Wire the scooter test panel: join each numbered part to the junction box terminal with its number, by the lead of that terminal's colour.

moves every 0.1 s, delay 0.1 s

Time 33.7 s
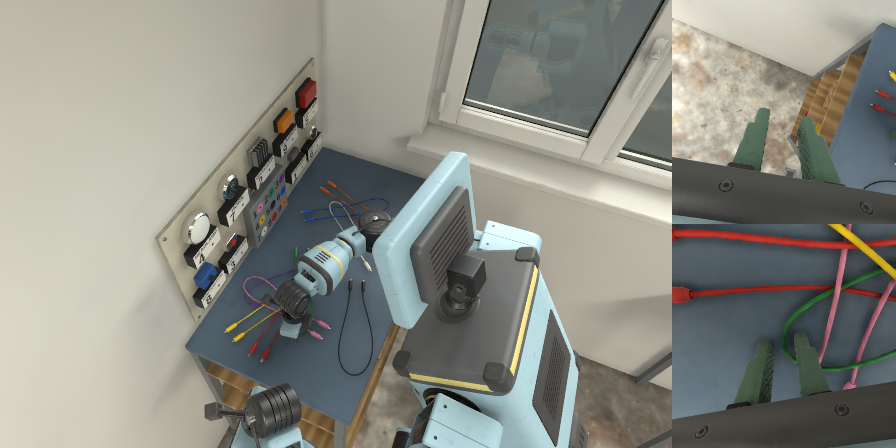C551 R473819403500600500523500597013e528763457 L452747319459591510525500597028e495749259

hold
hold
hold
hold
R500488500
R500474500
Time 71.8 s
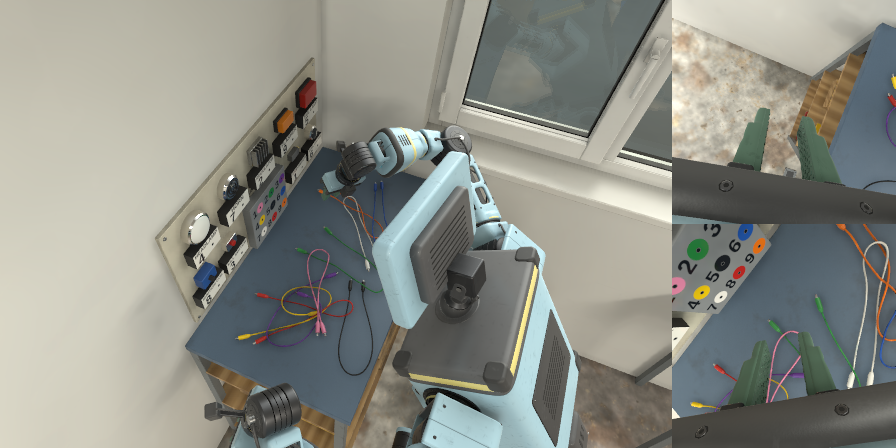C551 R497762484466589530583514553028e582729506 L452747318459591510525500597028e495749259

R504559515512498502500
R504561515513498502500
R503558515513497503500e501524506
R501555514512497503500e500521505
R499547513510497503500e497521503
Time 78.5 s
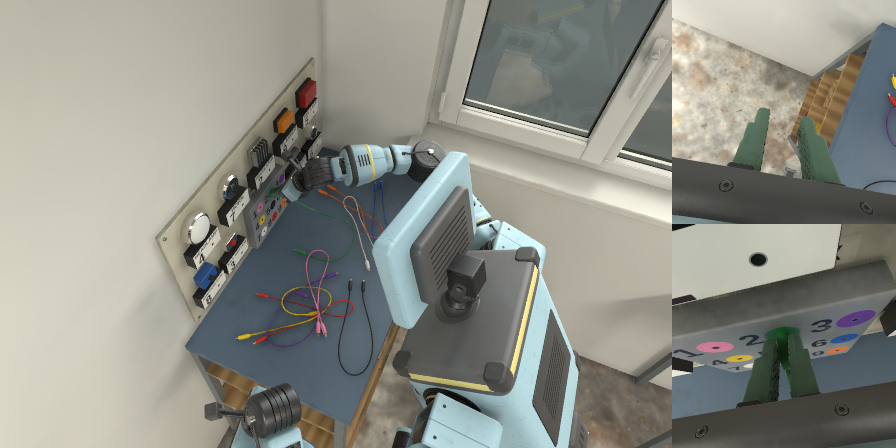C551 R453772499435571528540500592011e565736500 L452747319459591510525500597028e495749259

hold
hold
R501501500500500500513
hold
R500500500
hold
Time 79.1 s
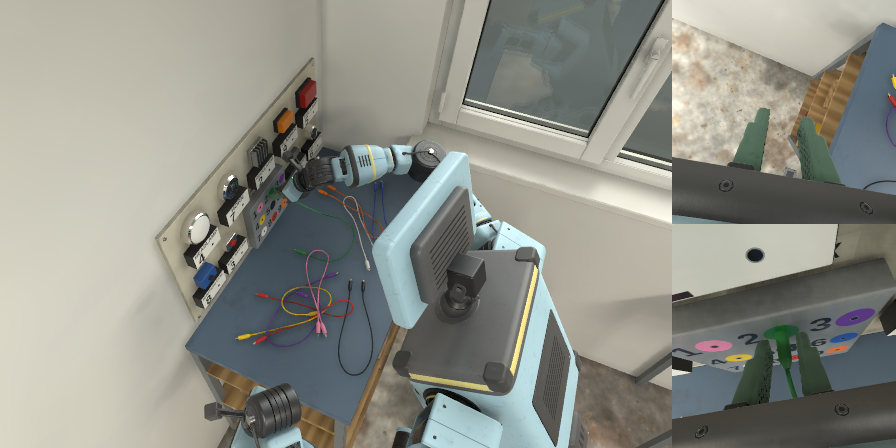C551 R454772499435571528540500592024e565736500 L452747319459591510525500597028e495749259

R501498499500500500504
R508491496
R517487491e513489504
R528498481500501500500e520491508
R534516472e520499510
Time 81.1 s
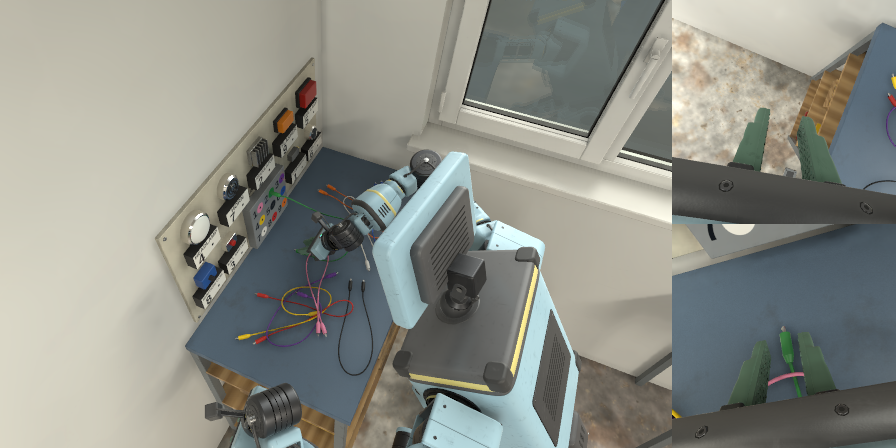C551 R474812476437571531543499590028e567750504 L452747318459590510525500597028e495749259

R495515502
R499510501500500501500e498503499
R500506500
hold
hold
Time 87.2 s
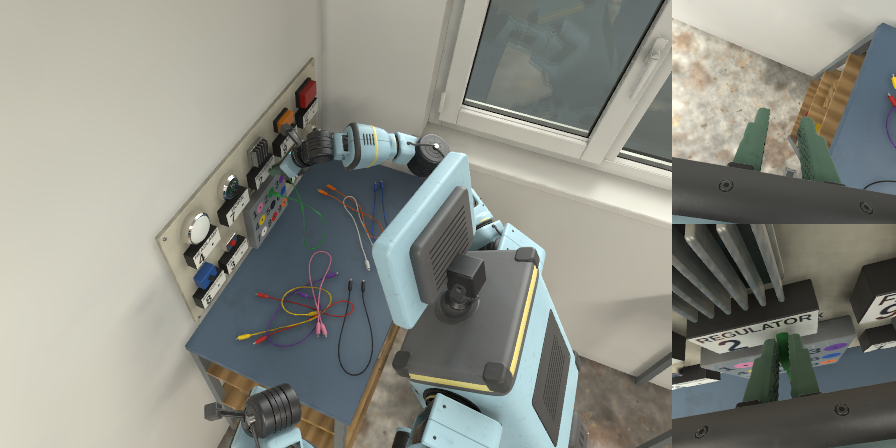C551 R454749500435570529541500591011e564726496 L452747318459591510525500597028e495749259

R501501500500500499513
hold
hold
hold
R501497499500501500504
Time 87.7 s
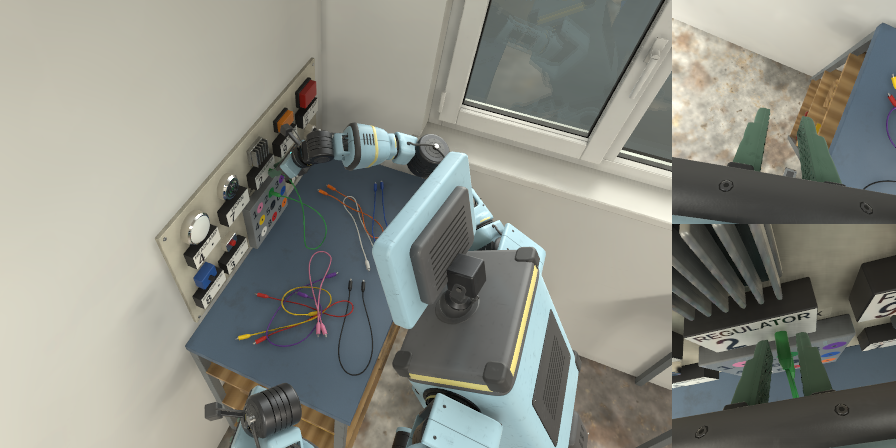C551 R454749500436571529541500591024e564726496 L452747319459591510525500597028e495749259

R509489496500504500500
R520481493500508500500
R535478493500514501500
R547484498499518500500e520497511
R552499509499520500500e522510517
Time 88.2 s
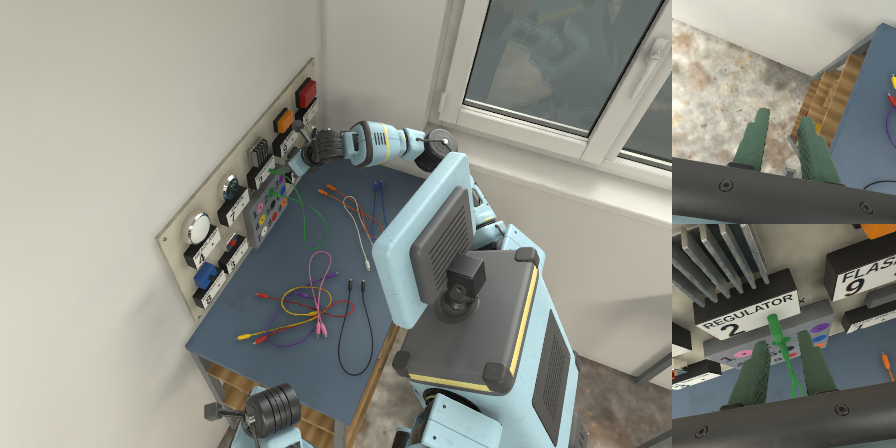C551 R468740498442571541558500582028e571722498 L452747318459590510525500597028e495749259

R553517519499521500500e524520521
R550530524500520499500
R546534527500518499500
R543538528500517499500
R542540529500517499491
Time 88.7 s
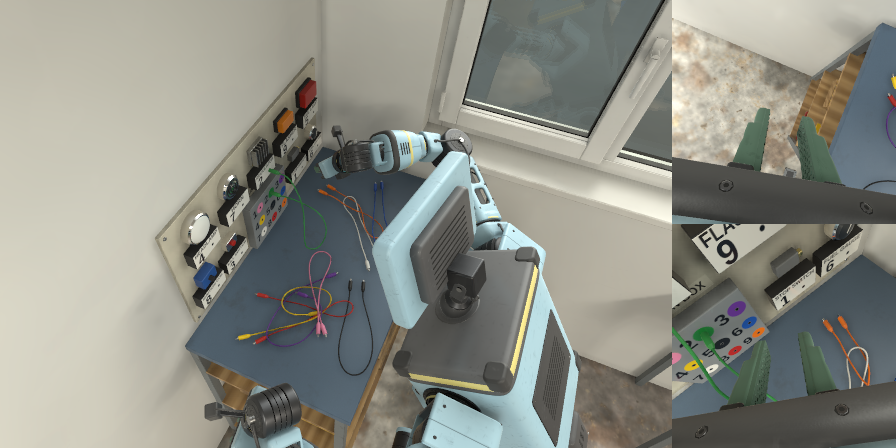C551 R494754510460570558582500557028e586733508 L452747318459590510525500597028e495749259

R540541529500516499500
R539541529499515500500e529519510
R538542529499515500500e528517508
R537540528500514500500
R537541528500514499500
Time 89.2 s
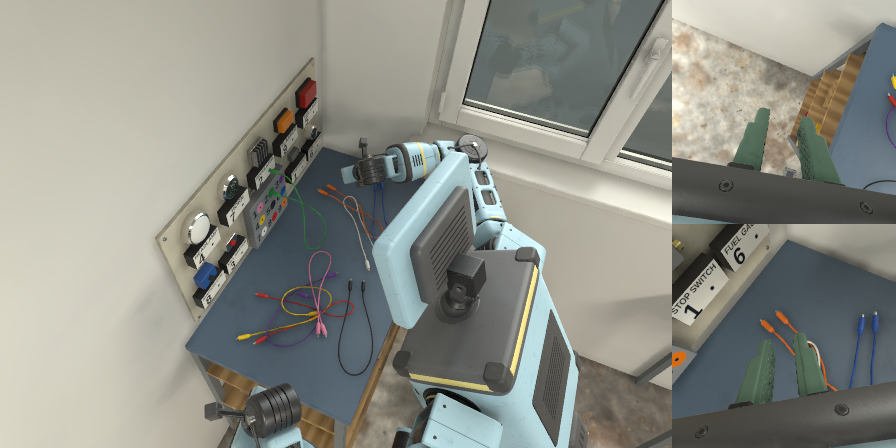C551 R515776526478571567595500531019e601743513 L452747318459590510525500597028e495749259

R537543529500515499500
R536543530500515500500
R534541529500514500500
R531540526500514500500
R525537523500512500500
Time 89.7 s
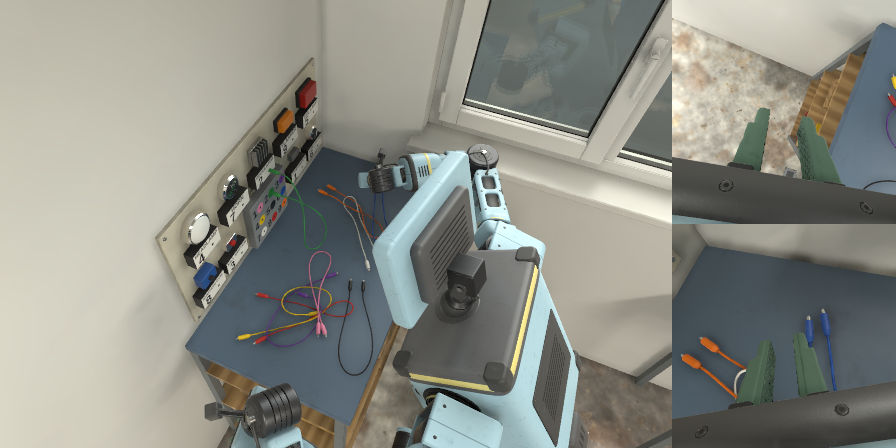C551 R535799541497571571600500504019e612753515 L452747319459590510525500597028e495749259

R515529518500509500500e502503501
R507521513500507500500e496501500
R502509507500504500500
R500503502
hold
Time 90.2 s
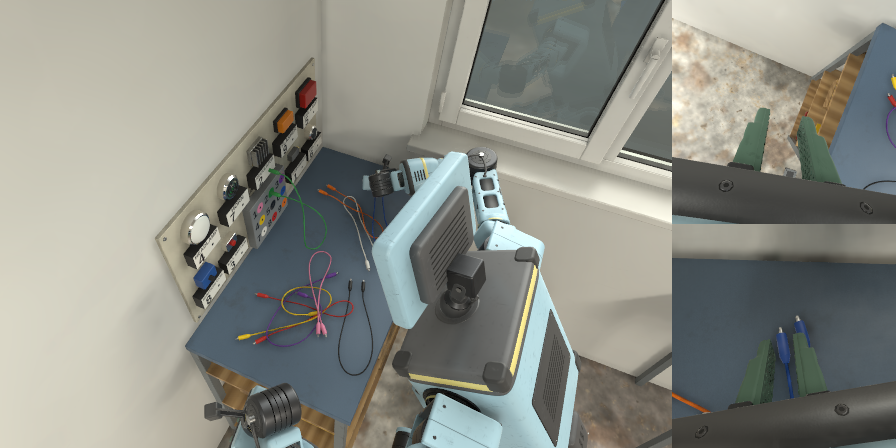C551 R539809547505571571600500493019e612755515 L452747319459590510525500597028e495749259

hold
R497508504
R495516509
R496518508
R498515504500499500500
R499510501
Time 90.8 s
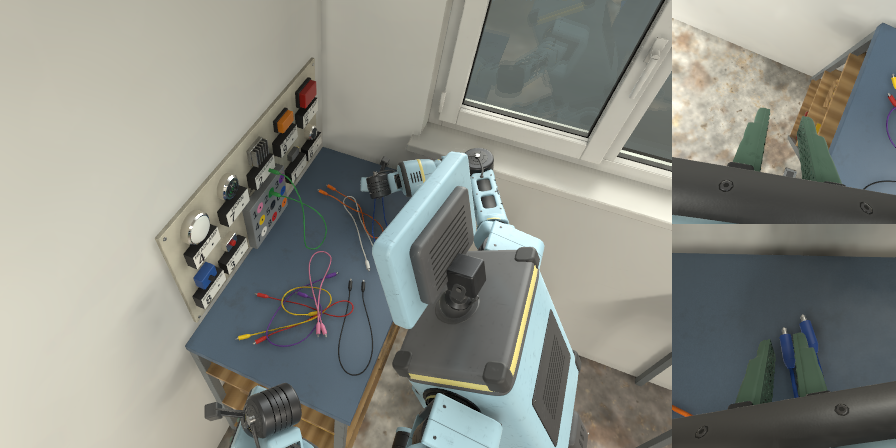C551 R537815550505571571600500493019e609757515 L452747319459591510525500597028e495749259

R500506500
hold
hold
R500500500500500500481
hold
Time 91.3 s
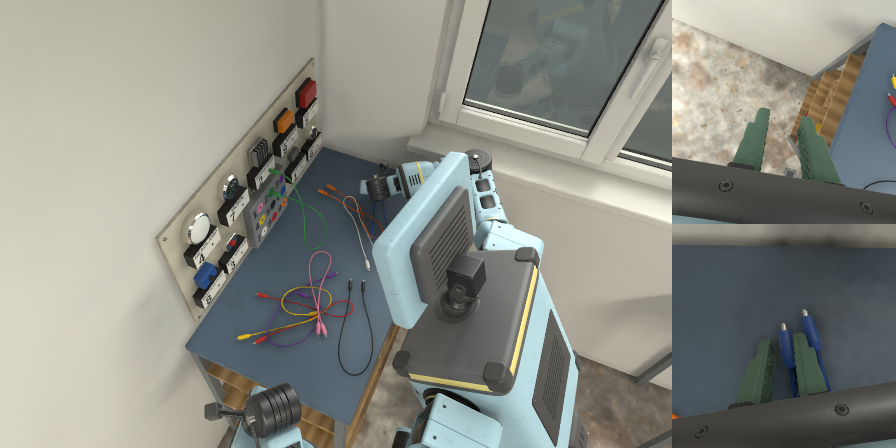C551 R537817550504571571600500494019e609757515 L452747318459591510525500597028e495749259

hold
hold
hold
hold
R499489493500497501500
R495477485500492503500
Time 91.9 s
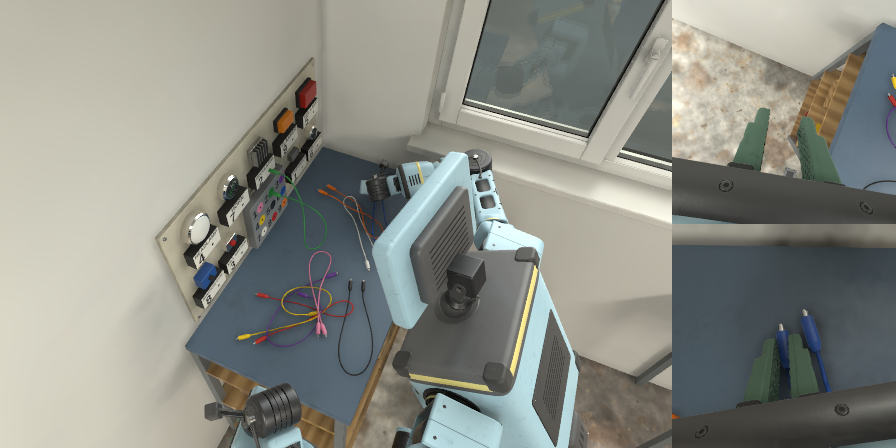C551 R537815549503571571600500496011e610757515 L452747319459591510525500597028e495749259

R482468477500485505500
R469467471499480506500
R458469468499476507500e498489501
R453473468498476507500
R450475469497475508500
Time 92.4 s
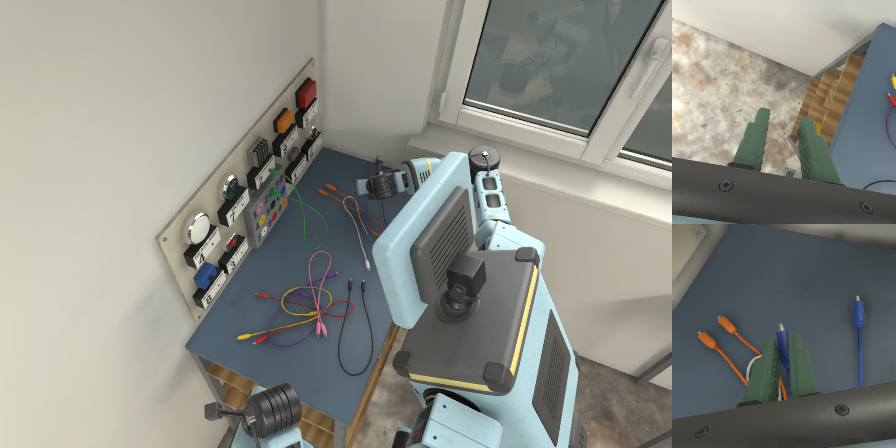C551 R520799534469570564594512532011e612752514 L452747318459591510525500597028e495749259

R448477469497475508500
R448478470496475507500
R447479470495475506500
R446481471495474506500e477492498
R446483473495475506500e474491497
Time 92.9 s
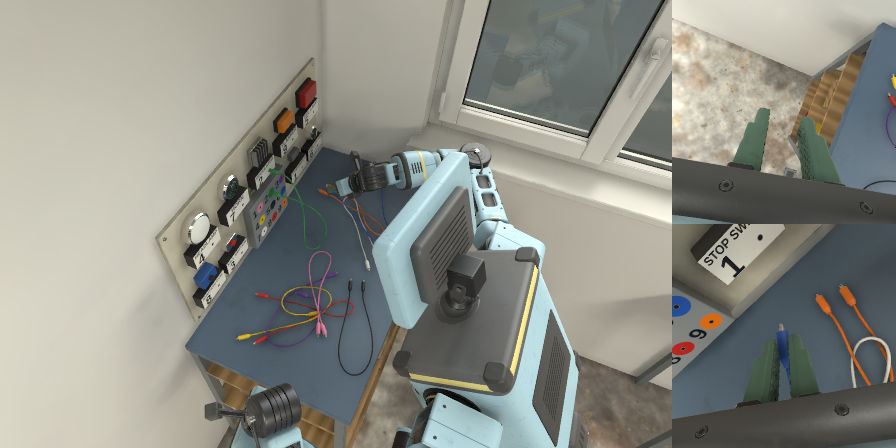C551 R491788517436569535567527569011e601749514 L452747318459590510525500597028e495749259

R448486477494477505500e471494496
R453492482494479504500e469498495
R463499493496484503500
R474505502497490502500
R487506504
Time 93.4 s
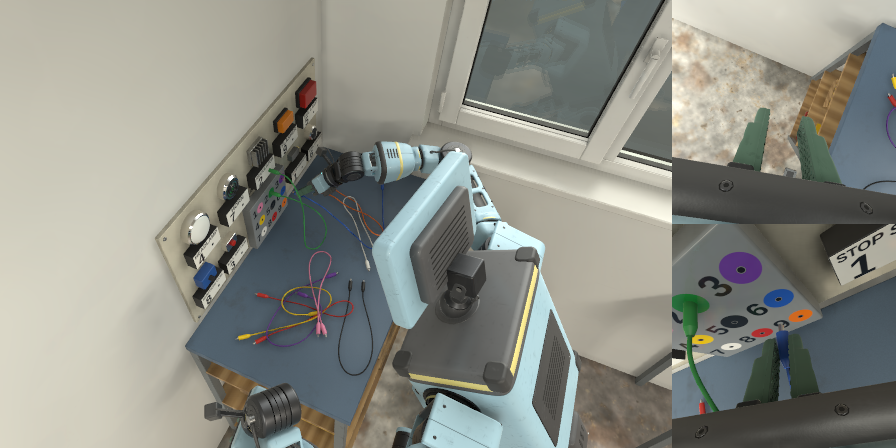C551 R469785510425566505539537584011e587748512 L452747318459591510525500597028e495749259

R496502502500499501500
hold
hold
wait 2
R501501500
hold
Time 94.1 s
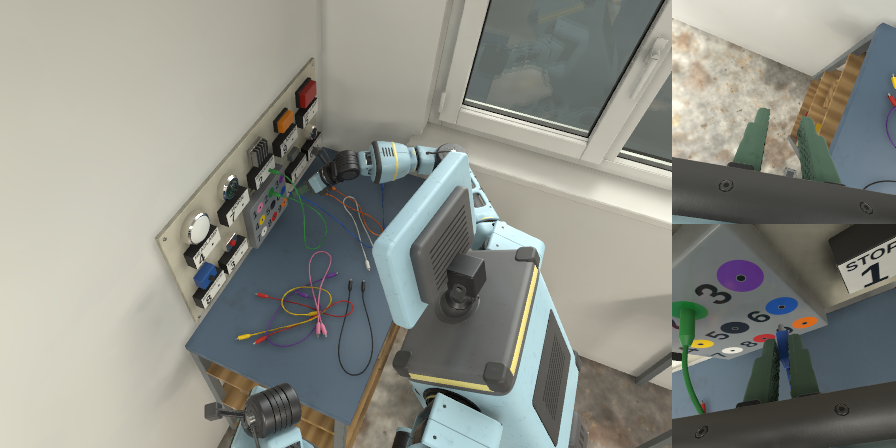C551 R468785511424565505538537585011e586749512 L452747318459591510525500597028e495749259

R500501500
hold
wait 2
R497501502
R493503504500500499500
R492503505
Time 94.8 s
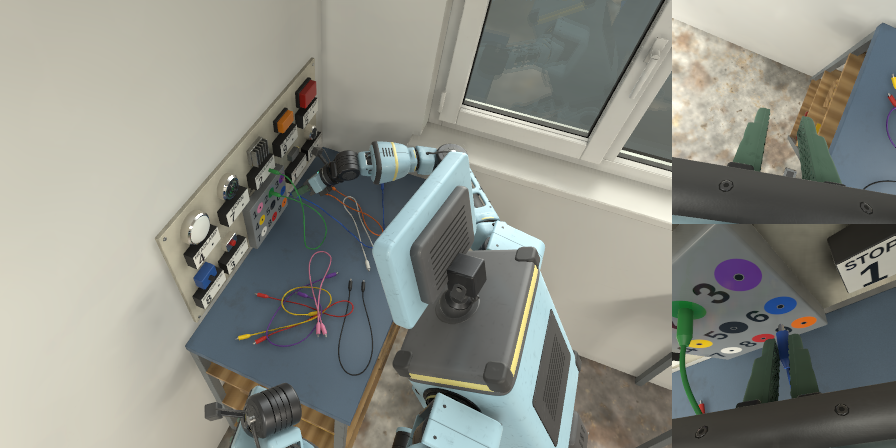C551 R467786511425565505538537585011e585749511 L453747318459590510525500597028e495749259

R492501505
R492500504
R492500503
R493500504
R493500504
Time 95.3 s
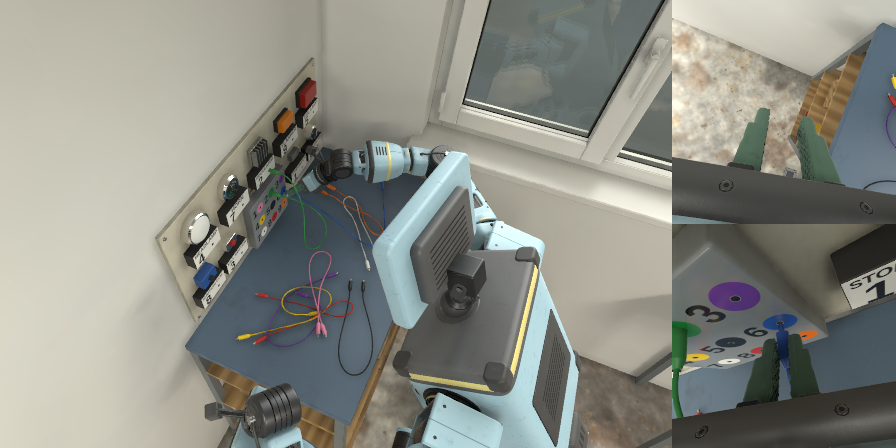C551 R463786513425566505538537585011e581750510 L452747318459590510525500597028e495749259

R490500505500501501500
R488501506
hold
hold
R493501504
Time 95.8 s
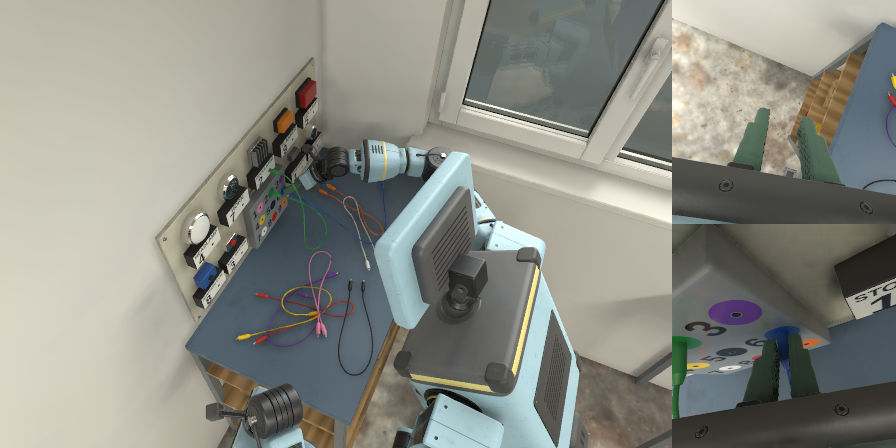C551 R461786514426567504538538585011e578750509 L453747318459590510525500597028e495749259

hold
R494501503
R498501502
R501501500e505495502
R502501499e504496501 Le501499499
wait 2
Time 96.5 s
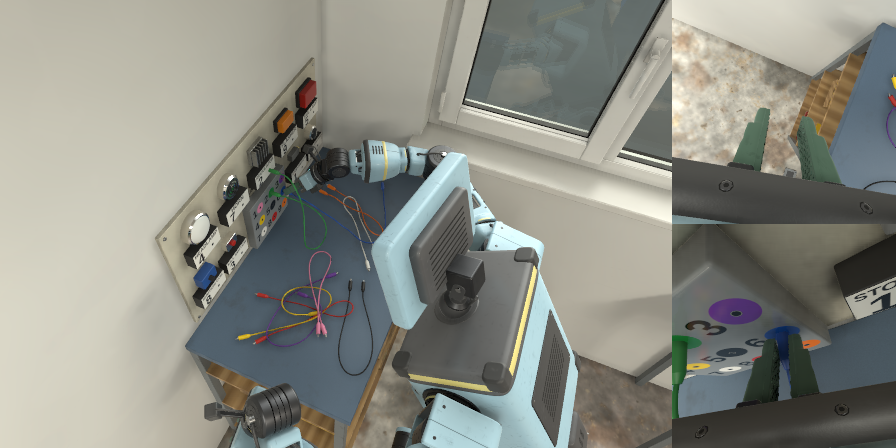C551 R461786514425565505538537584011e579749510 L452747318459590510525500597028e495749259

hold
R500500500500500500500
hold
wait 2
R501500500500500500513
hold
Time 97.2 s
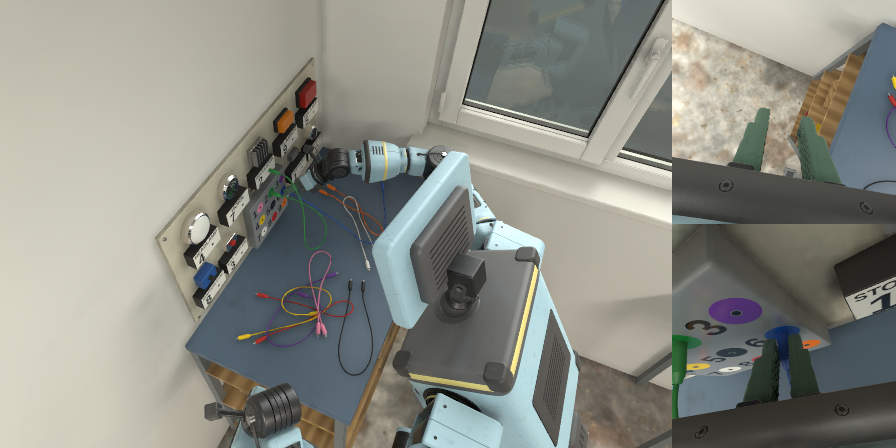C551 R461786514424565505538538585012e579749510 L452747318459591510525500597028e495749259

hold
hold
R500499500500500500504
R507493498501503499500
R518486495502507499500
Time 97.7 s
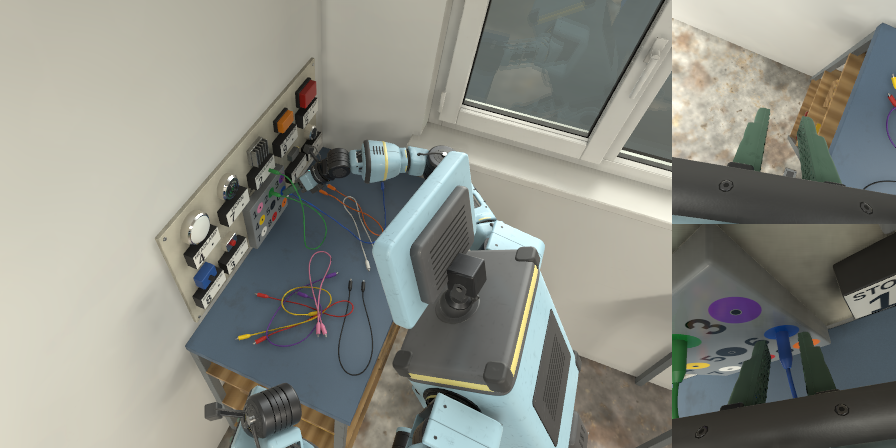C551 R462785514425566507540537584028e580749510 L452747319459591510525500597028e495749259

R534487500503512498500
R548494508504517496500
R555502515505520496500
R556508519505520496500e535500505
R556513522505520495500e534503504
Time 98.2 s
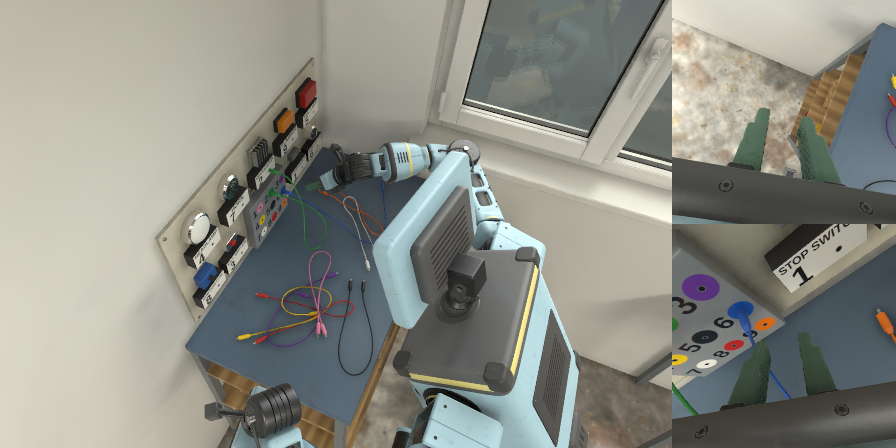C551 R487783519435568534565528570028e598746514 L452747319459591510525500597028e495749259

R555515523504520494490e531507503
R554516524504520494500e527506501
R555519525504520494500
R553519525503519494500
R553520526502520493500
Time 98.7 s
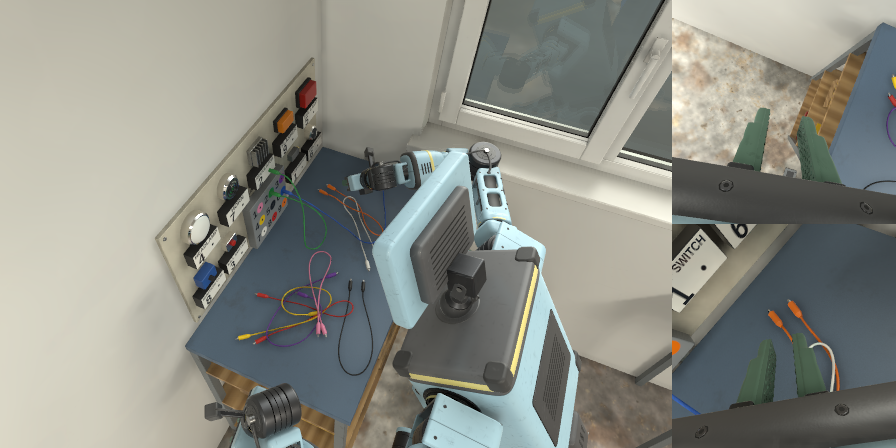C551 R516791532459569559589516544018e614751514 L452747318459591510525500597028e495749259

R553521526502520493500
R551521526502519493500
R546522525501518493500
R539523524500517494500
R526523519500514495500
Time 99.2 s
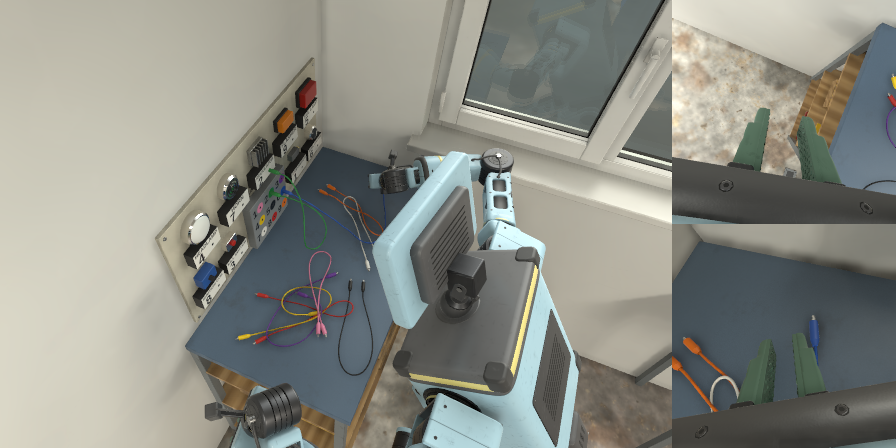C551 R542803545490571570599503511018e624755513 L452747318459590510525500597028e495749259

R513520515500510496500
R504513508500505498500
hold
hold
hold
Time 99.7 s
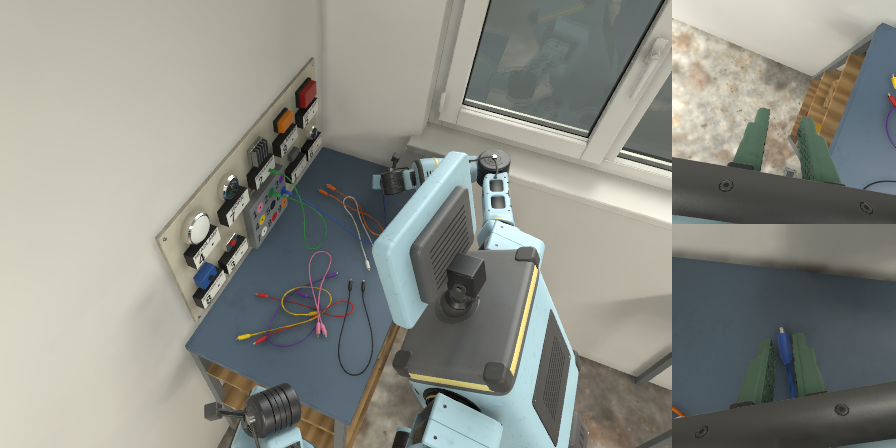C551 R545809549499571570600500501018e622756513 L452747318459590510525500597028e495749259

hold
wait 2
R499499500e498497501
Re497495501
R499500500
hold
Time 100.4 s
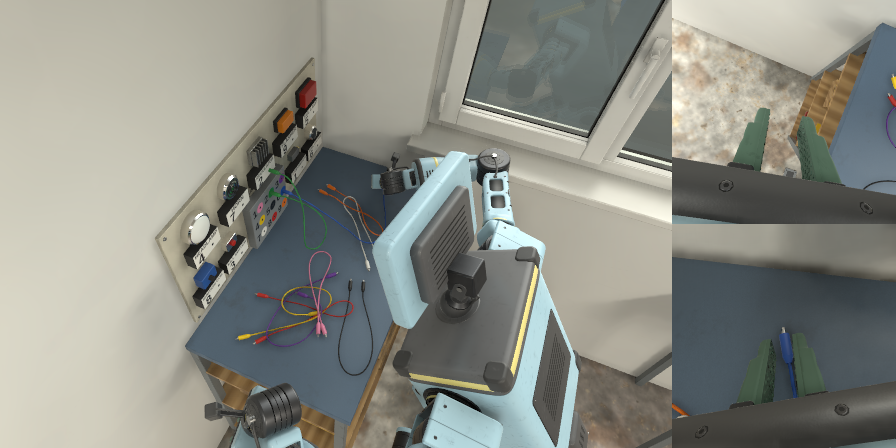C551 R545808549499571570600500501018e621755514 L452747318459591510525500597028e495749259

hold
R499507496
R498514493
R499517494
R499516497
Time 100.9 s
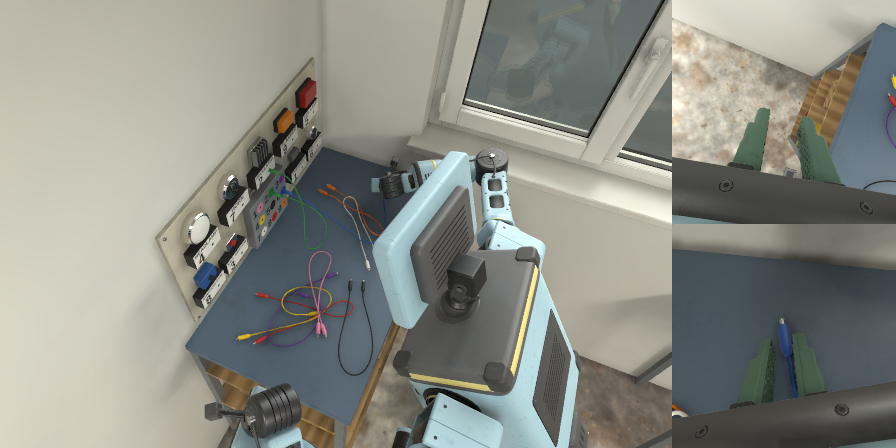C551 R545813547499571570600500501018e620756514 L452747318459591510525500597028e495749259

R500512499
R500508500
R500503500
hold
hold
R500500500500501500510
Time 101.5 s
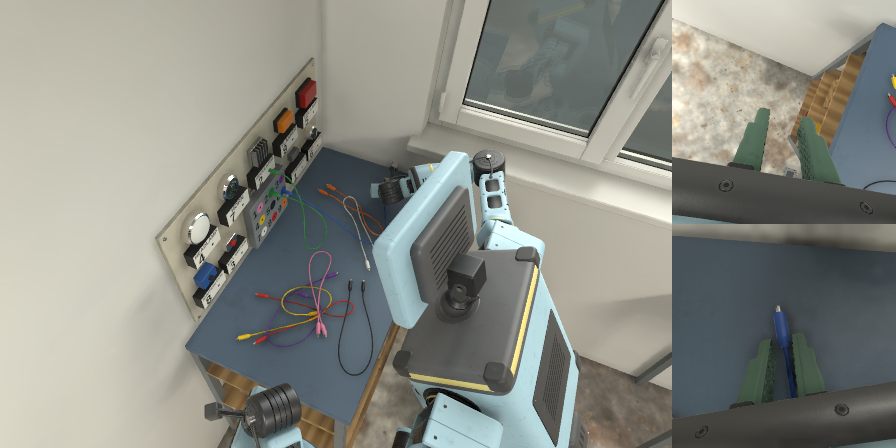C551 R545817547499571570600500501018e619756514 L452747318459591510525500597028e495749259

hold
hold
hold
R500500503
R500500509
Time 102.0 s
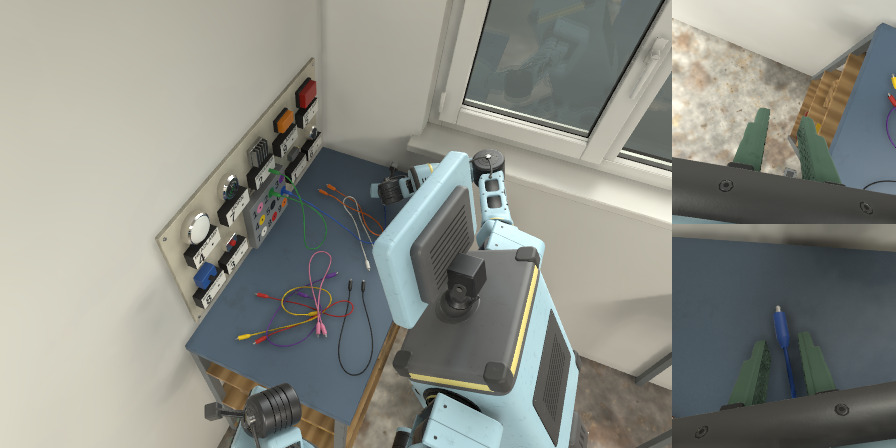C551 R544817547500571570600500501028e618756514 L452747318459591510525500597028e495749259

R500500512
R500500511
R500500507
R500500503
hold
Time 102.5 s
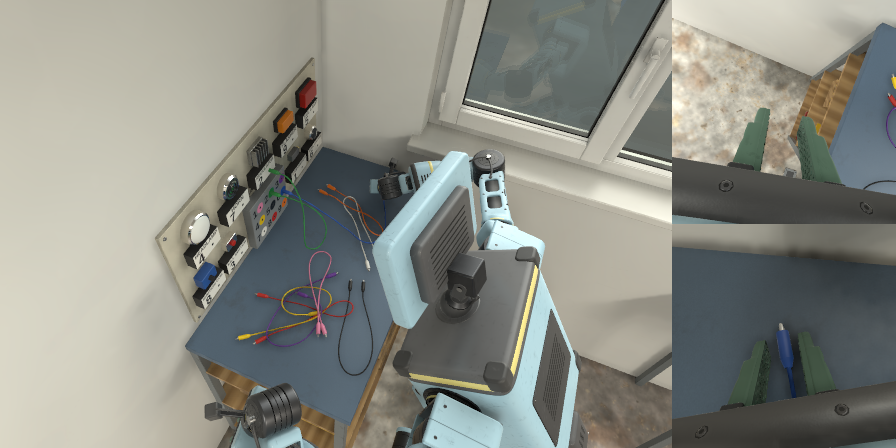C551 R544817552500571570600500501028e619756514 L452747318459591510525500597028e495749259

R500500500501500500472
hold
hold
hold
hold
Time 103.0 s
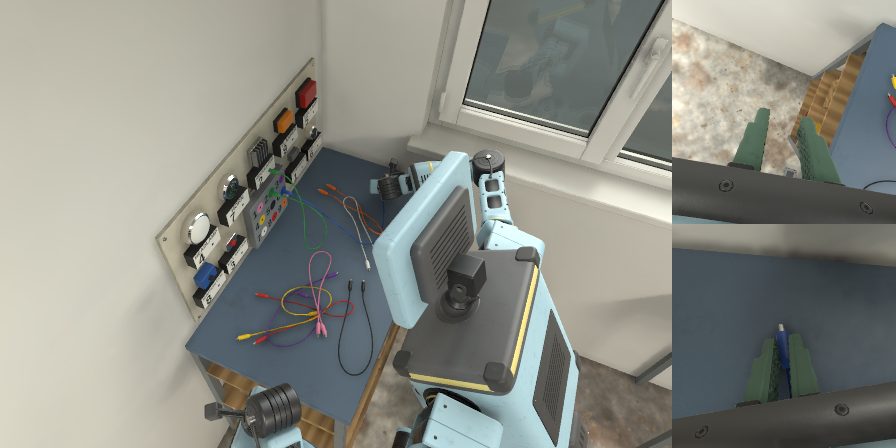C551 R544817552500570571600500501011e619757514 L452747318459591510525500597028e495749259

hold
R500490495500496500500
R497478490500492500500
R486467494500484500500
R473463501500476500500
